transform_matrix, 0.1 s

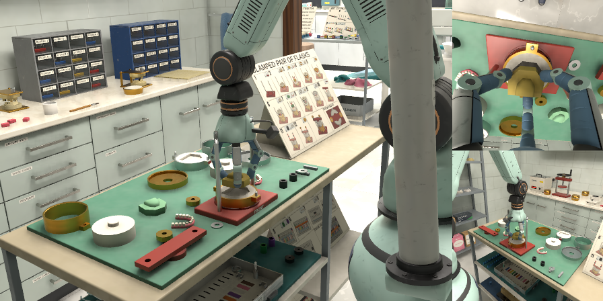R 368 11 83, 0 0 -100, 37 93 0, 46, tips 0 -35 146, 25 14 145, -25 15 145. Base. Camera -246 839 499, 58 -75 -32, -80 -60 -4
matrix: -0.929 0.370 -0.003 0.368 0.370 0.929 -0.002 0.011 0.002 -0.003 -1.000 0.083; gripper: 0.046; thumb: 0.000 -0.035 0.146; index: 0.025 0.014 0.145; middle: -0.025 0.015 0.145
base: 0.000 0.000 0.000

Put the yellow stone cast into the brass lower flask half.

matrix: -0.930 0.368 0.001 0.367 0.368 0.930 -0.002 0.010 -0.002 -0.001 -1.000 0.075; gripper: 0.032; thumb: 0.000 -0.023 0.143; index: 0.010 0.007 0.140; middle: -0.011 0.005 0.140
